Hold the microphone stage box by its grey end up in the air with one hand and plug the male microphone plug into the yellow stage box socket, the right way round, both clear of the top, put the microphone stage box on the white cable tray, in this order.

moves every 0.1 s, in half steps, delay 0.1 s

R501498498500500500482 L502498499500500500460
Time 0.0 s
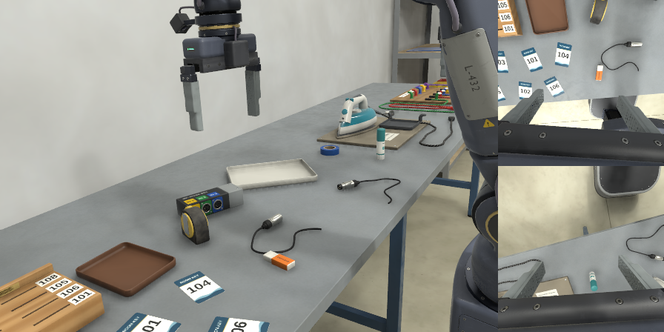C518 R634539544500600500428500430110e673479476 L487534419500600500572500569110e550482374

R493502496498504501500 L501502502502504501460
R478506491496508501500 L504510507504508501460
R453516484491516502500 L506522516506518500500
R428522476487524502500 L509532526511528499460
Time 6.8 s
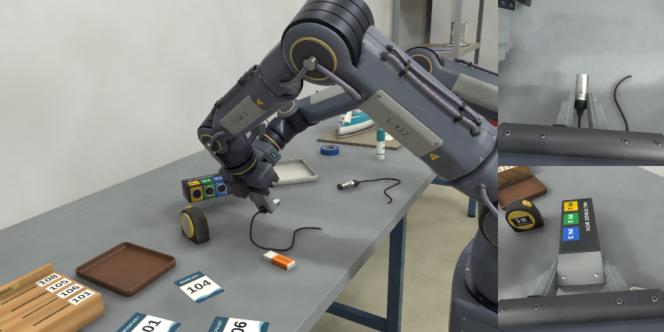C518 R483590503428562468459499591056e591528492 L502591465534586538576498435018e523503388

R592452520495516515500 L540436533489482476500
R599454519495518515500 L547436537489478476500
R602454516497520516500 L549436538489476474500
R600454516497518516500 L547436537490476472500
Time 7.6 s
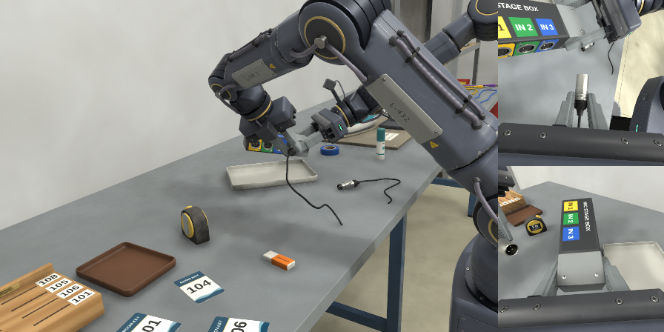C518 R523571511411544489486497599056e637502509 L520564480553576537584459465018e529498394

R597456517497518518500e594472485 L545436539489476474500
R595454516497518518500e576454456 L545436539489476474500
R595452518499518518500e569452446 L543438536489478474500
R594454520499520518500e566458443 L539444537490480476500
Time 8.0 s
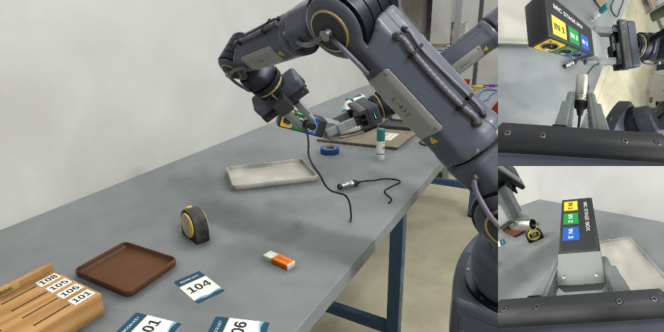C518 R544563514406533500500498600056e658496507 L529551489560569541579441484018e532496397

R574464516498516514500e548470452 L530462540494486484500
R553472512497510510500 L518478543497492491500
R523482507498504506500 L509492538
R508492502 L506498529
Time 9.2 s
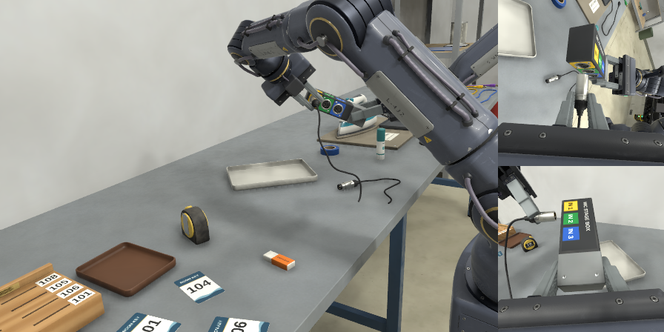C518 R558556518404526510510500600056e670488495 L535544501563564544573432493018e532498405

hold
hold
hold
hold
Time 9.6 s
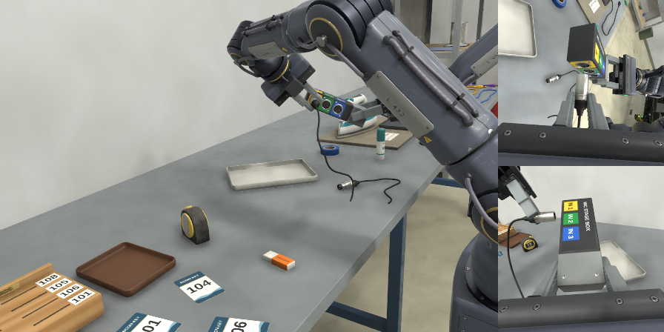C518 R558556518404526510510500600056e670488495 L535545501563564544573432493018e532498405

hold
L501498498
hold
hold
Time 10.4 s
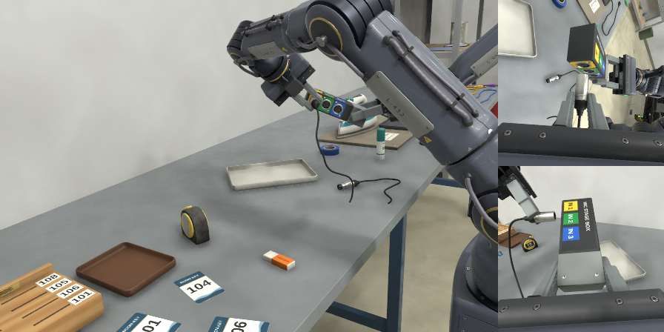C518 R558556518404526510510500600056e670488495 L534545501563564544573432493018e532498405

hold
hold
hold
L501498502501500498500
L502500507
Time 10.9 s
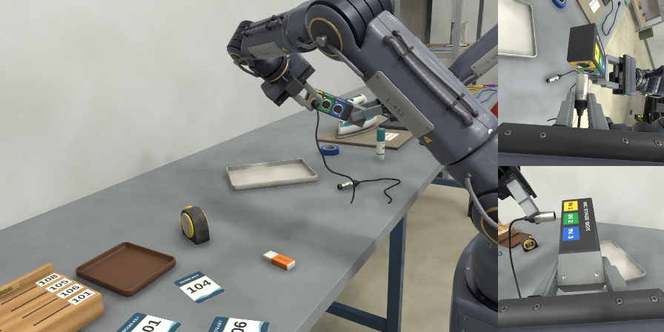C518 R558556518404526510510500600056e670488495 L534545501563564544573432493018e532498405

L503500509502500499500
L503500509502502499500
L504498507
L502498507
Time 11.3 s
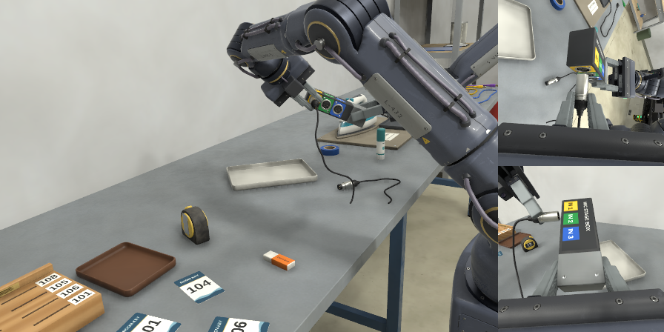C518 R558556518404526510510500600056e670488495 L535545503564563544572432492018e532499407

L503498505
L503500503
L503498505
L501498504
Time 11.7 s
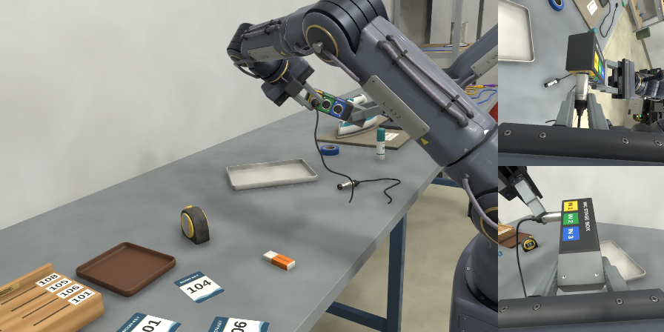C518 R558556518404526510510500600056e670488495 L535545504565563544572431491018e532500408

L501498504
L501498504
L501498502
L502498501
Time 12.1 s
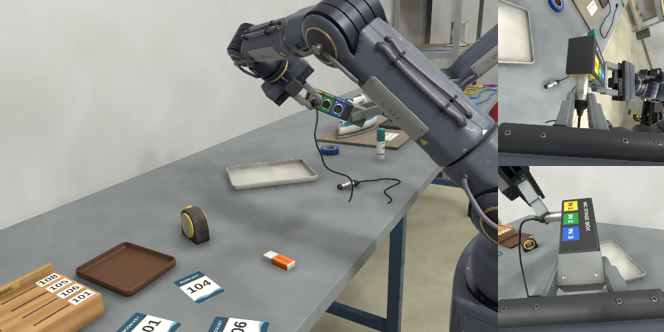C518 R558556518404526510510500600056e670488495 L535545505565563544572431492018e532501410

hold
hold
hold
hold
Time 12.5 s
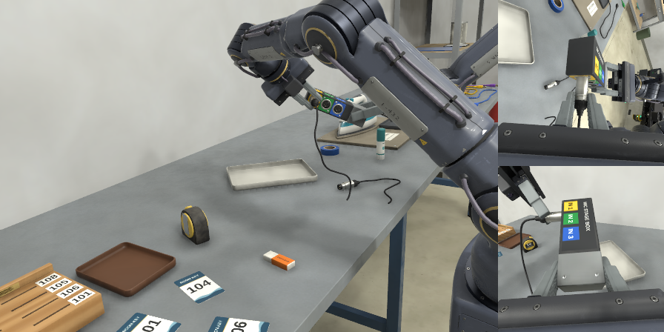C518 R558556518404525510510500599056e670488495 L535545506565563544572431492018e532501410

hold
hold
hold
hold
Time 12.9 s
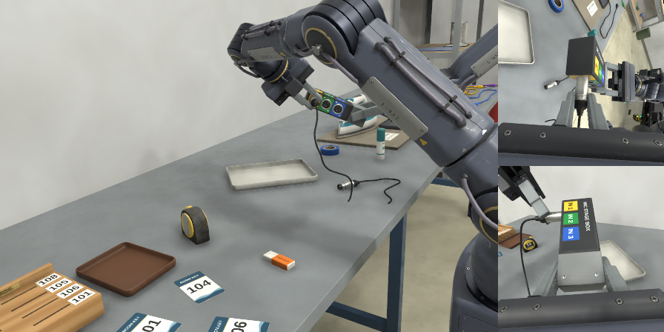C518 R558556518404525510510500599056e670488495 L535545506565563544572431492018e532501410

hold
hold
hold
hold
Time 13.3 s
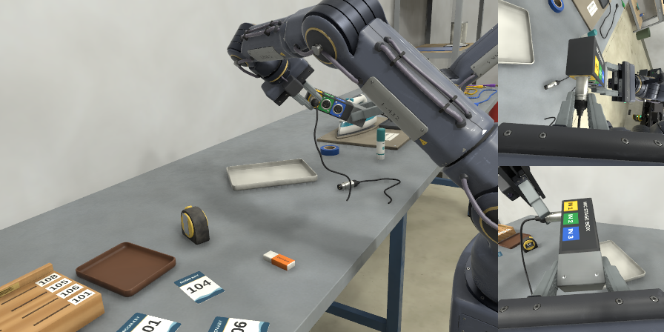C518 R558556518404525510510500599056e670488495 L535545506565563544572431492018e532501410

hold
hold
R501496496501498502500 L501498502
R500496494503496503500 L502496507502498501500
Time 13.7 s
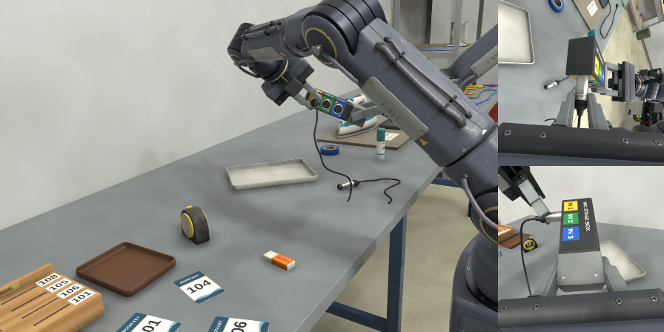C518 R558556518404525510510500599056e670488495 L535545506565563544572431492018e532501410

R499496489506494502500 L501496511
R498496485506490502500 L501496511
R497496482508488502500 L500496513504498499500
R498496480508486502500 L500494513504496499500
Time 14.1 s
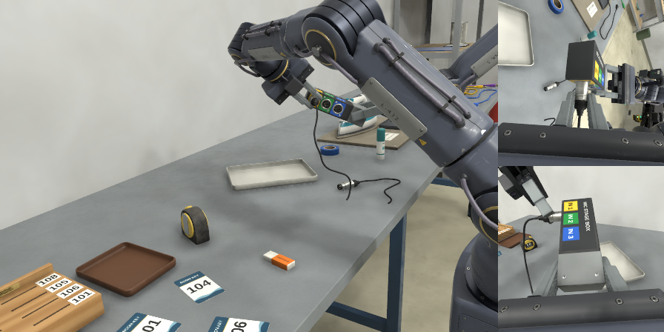C518 R558556518404525510510498600056e670488495 L535545507565563544572431492018e532501411

R497496476508484500500 L501494511
R497496474510482501500 L499494510
L499494510
R495498474508482502500
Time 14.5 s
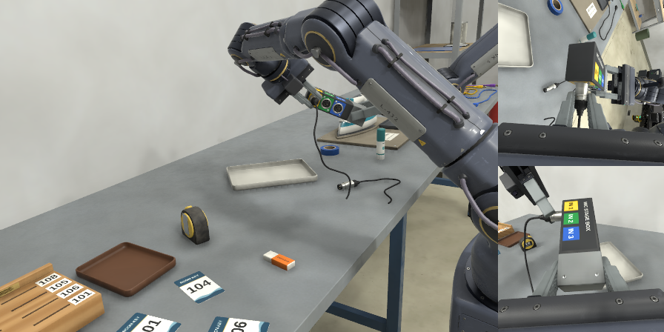C518 R558555518404525510510496599056e670488494 L535544508565562544572431491018e532502412

R495498474508480502500 L497494511
hold
R496500478504486501500 L499496510
R499500481499492502500 L502500509504496501500
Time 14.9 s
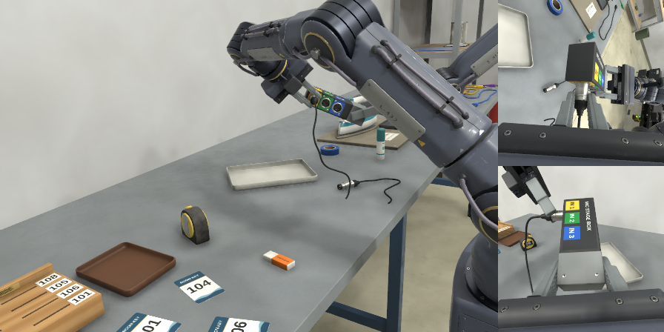C518 R558555518404525510509496600056e670488495 L535544509565562543572431491018e531502413

R502500488498496501500 L503500503502498501500
R502500494498498501500 L502502499
R501500498495500503500 L502502494500500500500
R501500502495502503500
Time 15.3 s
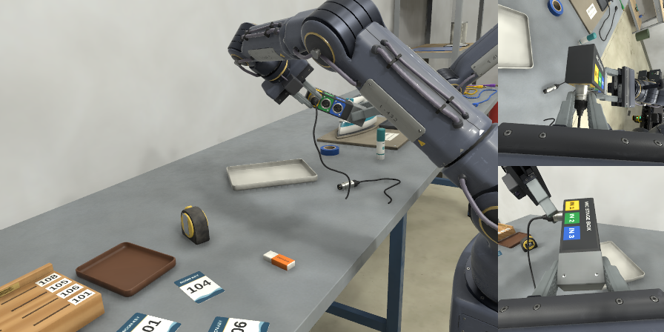C518 R558556518404525510510499600056e670488495 L535545509565562544572431492018e532502412

R501498502498502501500 L501500496
hold
hold
hold
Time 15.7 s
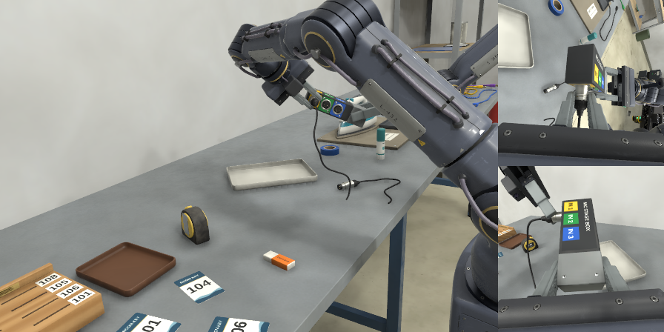C518 R558556518404525509510500600056e670488495 L535545509565562544572431492018e531502412

R501496496502500501500 L502496499
R500494492506496502500 L502494501502500501500
R500494487508492500500 L501494502
R497496482508488500500 L501494504504498501500
L500496506
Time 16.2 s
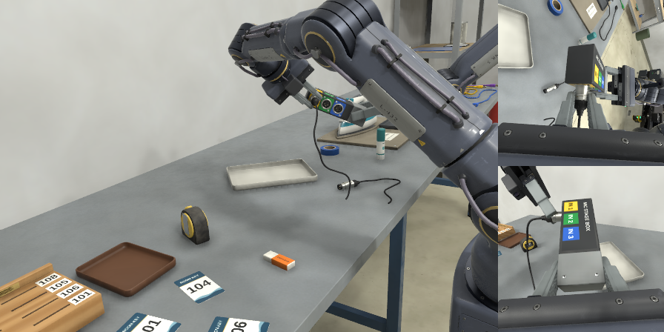C518 R558556518404525510510498600056e670488495 L536545509565562544572431491018e532502412

R498498480
L500496506502498499500
hold
hold
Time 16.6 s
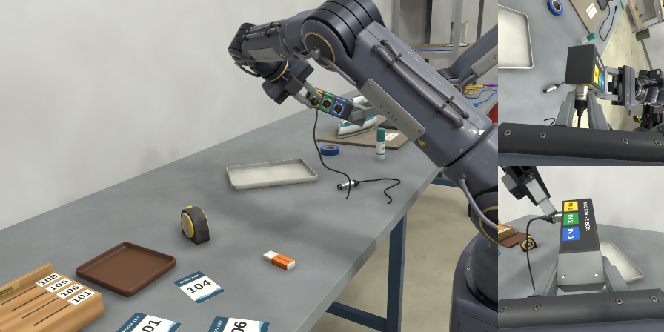C518 R558556518404525510510498599056e670488495 L536545509565562544572431491018e532502413

hold
R497498482504490501500
R498500487499494502500 L499498502502498501500
R500500492498496501500 L501500498500498500500
R501500496496500501500 L501500496500500500500
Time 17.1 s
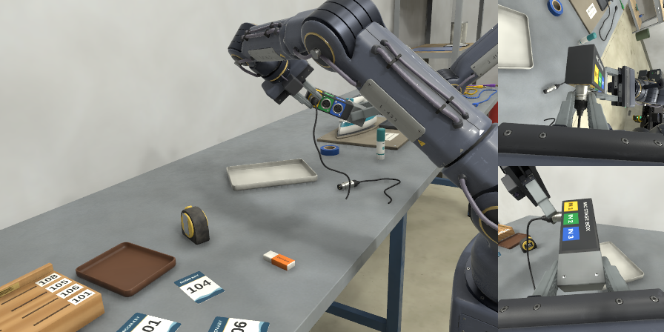C518 R558556518404525510510499599056e670488495 L535545509565562544572431491018e531502413

R502498501496502501500 L502500494
hold
hold
hold
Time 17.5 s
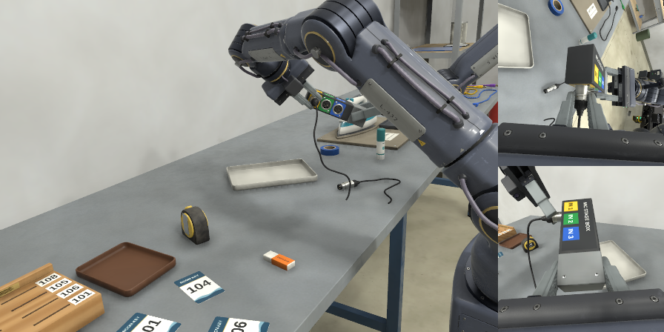C518 R558556518404525509510500600056e670488495 L535545509564562544572431492018e532502412

hold
R502496501499502502500 L501498496
R500496500501500502500 L501498498500500500514
R501496498
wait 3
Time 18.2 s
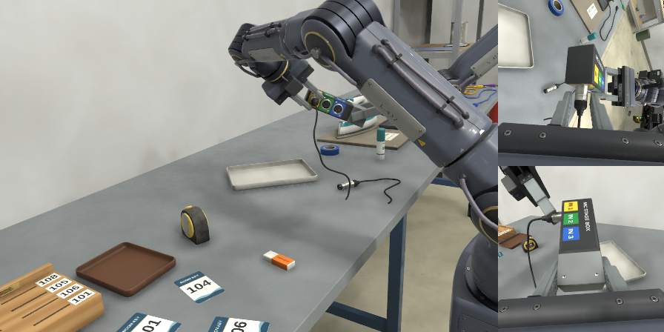C518 R558556518404525509510500600056e670488495 L535545509564562544572431492032e532502412

hold
L501496498
L494490492
L486482485
L470470474
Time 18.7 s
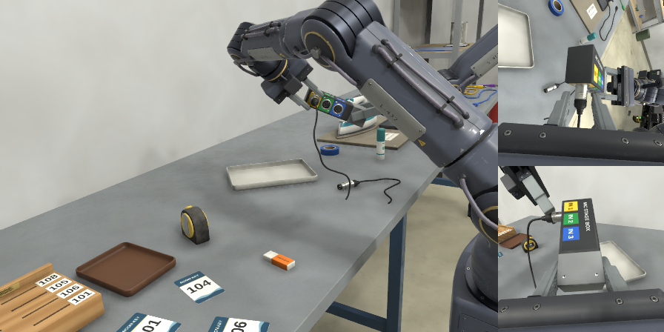C518 R558556518404525509510500600056e670488495 L535544509564562544572431492032e531502412

L462460468
L466464469
R500498500500500500500 L475476478
R493506504499500496500 L489488488
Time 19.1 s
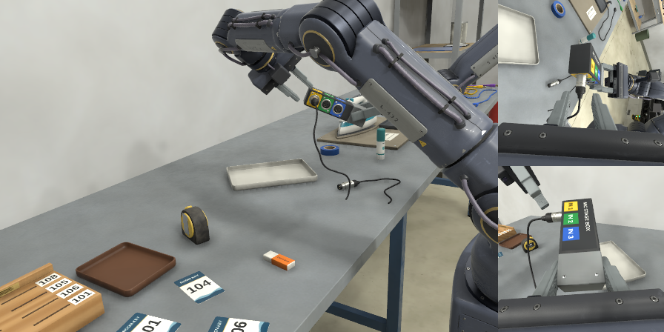C518 R558556518404525509510500600056e670488495 L527537503564562544572431492032e531501410

R481514509499502489500
R466528517496502478500
R454536522496500472500
R458534521497500474500
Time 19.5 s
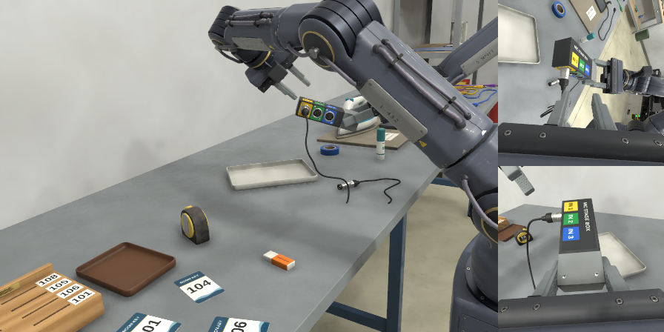C518 R553561521408538510511500599056e667489498 L526536502564562544572431492032e530502409

R469524520498502480500e472522529
R476518518498504485500e450494493
R476514516498502487500e430476468
R464526522499502483500e411484471
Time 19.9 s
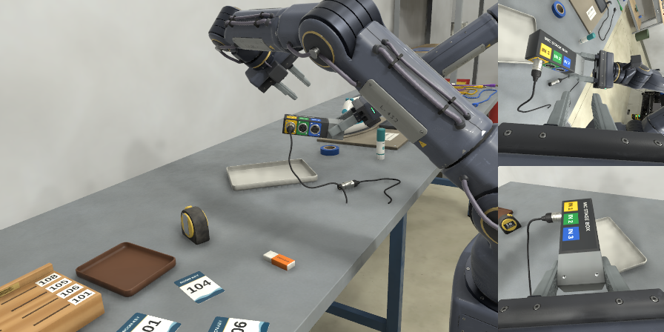C518 R545568525415552510512500599056e659493503 L527536502564562544572431492032e530502409

R451548537498502480500e391504486
R440562547498502485500e391530509
R441566551e413552532
R445566550500502500500e435566547
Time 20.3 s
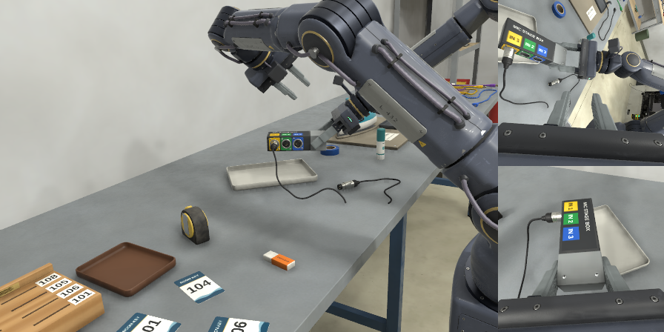C518 R535579533422562509512500599056e638492499 L526536502564562544572431492032e530502409

R449566549e443570550
R457552539e454562540
R470538529e468548528
R485518516e482532518
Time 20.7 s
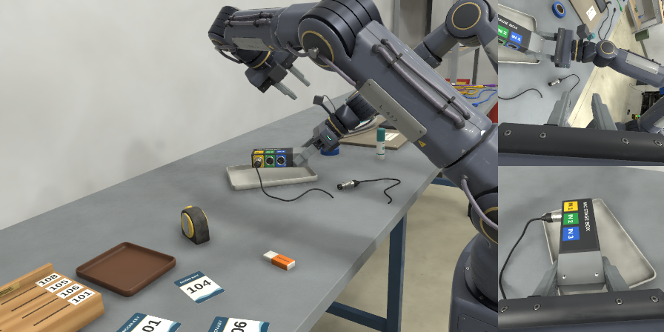C518 R524592542423563510512500599056e625505506 L526536502564562544572431492032e530501409

R496504507e495516511
Re500506506
hold
hold
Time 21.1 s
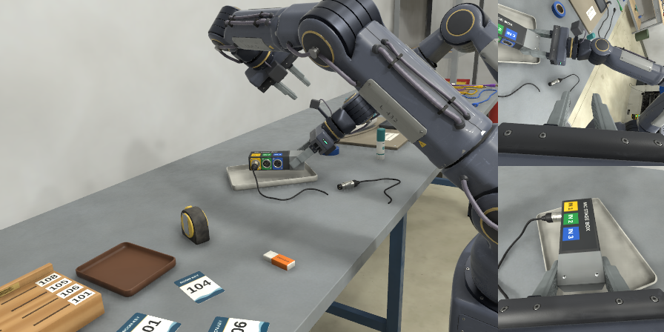C518 R523593543422562510513500599056e623508508 L526536502564562544572431492032e530502409

hold
R501496498 L502498499
R499496498
L504498499
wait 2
